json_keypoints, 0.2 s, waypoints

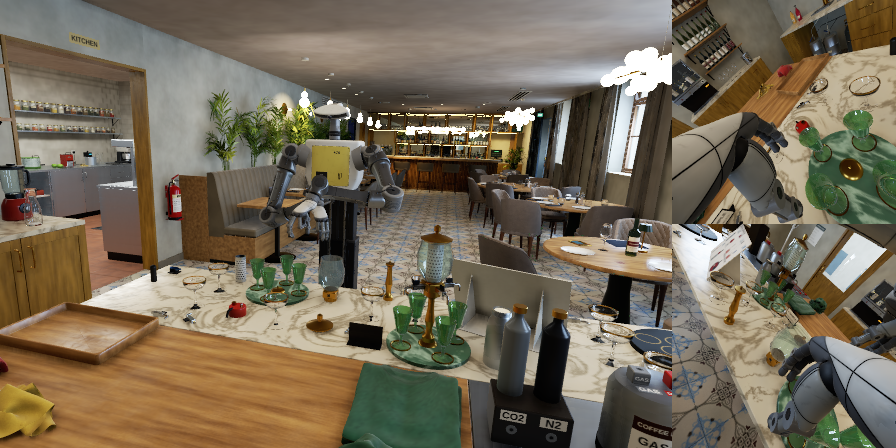R 407 59 235, 0 0 -100, 86 50 0, 55, tips 13 15 134, 25 87 135, 7 87 136, -11 44 72. L 638 25 298, 0 0 -100, -91 42 0, 77, tips 11 -4 134, 26 -97 136, 7 -98 135, -11 -44 71. Base. Camera 2233 650 702, -94 -27 -21, -28 96 3
{"right": {"points": [407.3, 59.3, 354.7, 374.9, 39.8, 234.8, 440.0, 77.7, 234.7], "thumb": [12.8, 15.3, 134.1], "index": [25.4, 86.6, 135.3], "middle": [7.0, 87.1, 135.5], "ring": [-11.0, 43.6, 71.5]}, "left": {"points": [638.0, 24.5, 418.5, 593.7, 45.2, 298.6, 681.7, 4.2, 298.3], "thumb": [11.0, -4.1, 133.9], "index": [26.1, -97.0, 135.6], "middle": [7.3, -98.0, 135.0], "ring": [-10.6, -43.5, 71.3]}, "base": [0.0, 0.0, 0.000]}

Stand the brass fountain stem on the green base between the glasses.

{"right": {"points": [407.5, 59.3, 354.6, 375.1, 39.8, 234.7, 440.1, 77.6, 234.6], "thumb": [12.5, 14.9, 133.7], "index": [25.5, 86.1, 135.3], "middle": [6.9, 86.5, 136.0], "ring": [-11.0, 42.8, 71.0]}, "left": {"points": [637.7, 24.3, 418.4, 593.1, 45.2, 298.5, 681.8, 3.9, 298.2], "thumb": [11.2, -4.2, 133.9], "middle": [7.3, -98.1, 135.0], "ring": [-10.6, -43.2, 70.6]}, "base": [0.5, 1.2, 0.000]}
